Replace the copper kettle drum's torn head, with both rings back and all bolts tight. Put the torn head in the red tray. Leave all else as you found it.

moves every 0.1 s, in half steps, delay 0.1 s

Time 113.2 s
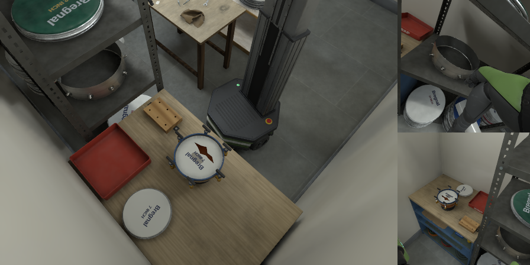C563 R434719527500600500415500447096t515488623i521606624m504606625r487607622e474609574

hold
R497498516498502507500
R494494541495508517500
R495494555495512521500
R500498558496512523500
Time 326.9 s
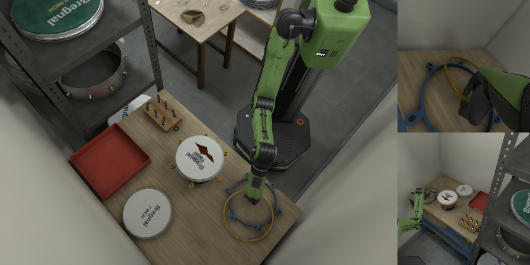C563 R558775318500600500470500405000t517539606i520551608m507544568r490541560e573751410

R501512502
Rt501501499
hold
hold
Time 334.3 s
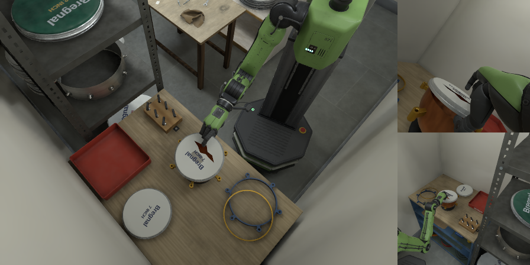C563 R512736361467582453453443433042t515508617i515585618m507544574r490540566e556759454

R481502473
R481506473
R487516483
R492522490
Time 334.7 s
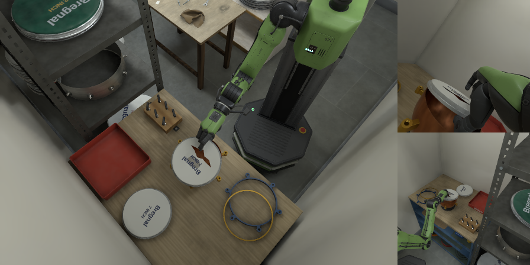C563 R508736356467582453453443433042t515508617i515585618m507544574r490540566e555757449

R490520484
R485514478
R489510483500500500500
R495502493
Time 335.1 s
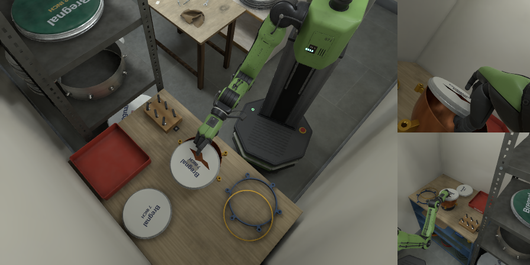C563 R506740352467582453453443433041t515508617i515585618m507544574r490540566e555756448

hold
hold
hold
hold
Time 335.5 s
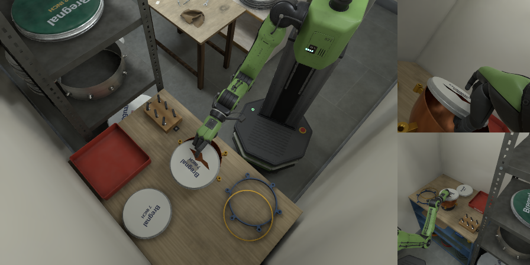C563 R505740351467582453453443433041t515508617i515585618m507544574r490540566e555756447

R498502501
hold
hold
hold
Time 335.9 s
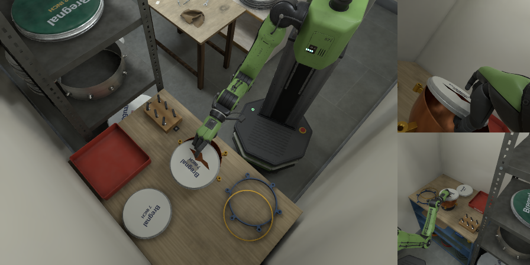C563 R505741351467582453453443433041t515508617i515585618m507544574r490540566e555756447

R500498500497500503500t500505493i500495493
R503496501491498505500t500506492
R503496503489498506500t501505493i501496493
R503494503489498506500t501504495i501496495
R503494501490498508500t501504497i501496497
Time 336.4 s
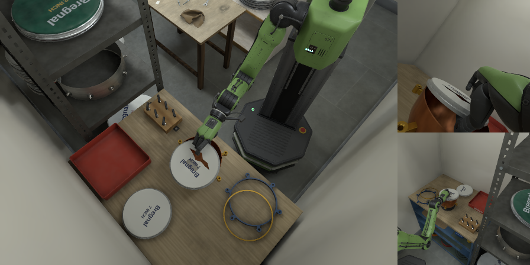C563 R505740351465579449456438435033t515514609i515580611m507544574r490540566e555757450

R503494501490498508500t501505498i501496498
R503494501489498506500t501505500i501495500
R503496503491498505500t500504500i500495500
R506498504495498504500t500503500i500495500
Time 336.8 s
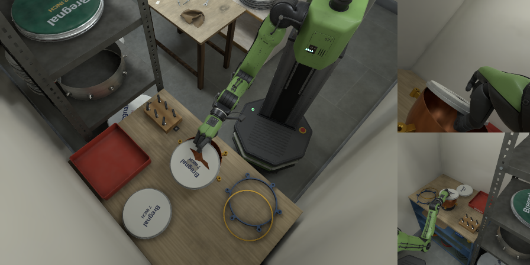C563 R506738351463573442460431439024t517520606i517574607m507544574r490540566e556758453

R507498506t500502500i500495500
R507500506i500495500
R505500507t501503500i501495500
R505500509t501503500i501495500
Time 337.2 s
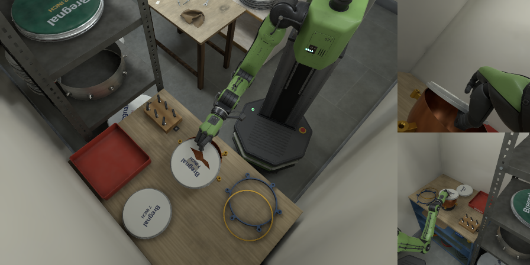C563 R507738353462571441462429440018t517523607i517568608m507544574r490540566e556759455

R507500508t500504500i500495500
R507500506t500504500i500495500
R505500507t500504500i500495500
Rt500504500i500495500
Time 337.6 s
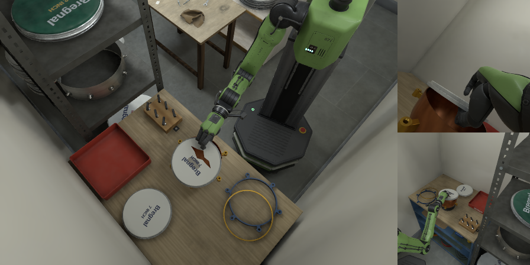C563 R508738354462571440462429440011t517527607i518562608m507544574r490540566e557759456

Rt500504500i500495500
Rt500504500i500495500
R502500499t500504500i500495500
Rt500504500i500495500
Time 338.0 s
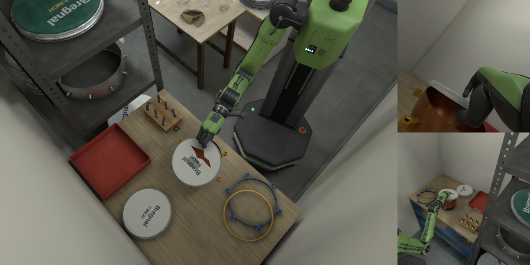C563 R508738355462571441462429440003t517532607i519556608m507544574r490540566e557760457

Rt500504499i500500499
R496492501t500502499i500501499
R490476502500502500500t501502497i501497498
R488464502500504500500t501503497i501493497m500500497r500500497
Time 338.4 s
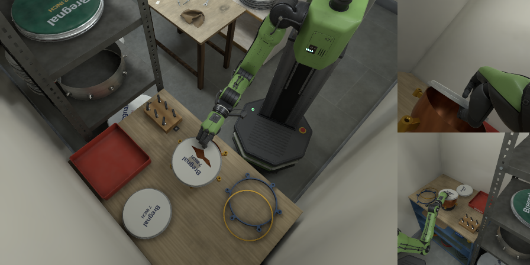C563 R508738355462571441462429440000t517535607i519555608m507544574r490540566e556759457

R493462498t501503498i501494498
R495460493500502500500t500504498m500500497r500500497
R493456486500502500500t500505498m500500497r500500497
R489456481500502500500m500500497
